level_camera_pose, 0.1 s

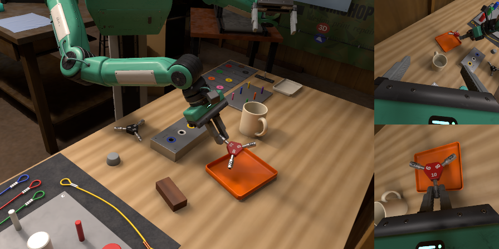R 126 506 652, 52 83 -19, -70 30 -65, 13. L 294 292 949, -2 63 -77, -100 0 2, 110. Camera 1429, 4 58 81, 100 -6 0
R532627413552583481430530435013 L573573487498563423400500502110

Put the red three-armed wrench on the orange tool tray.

R536631411548583472432515428000 L573573487498563422400500502110
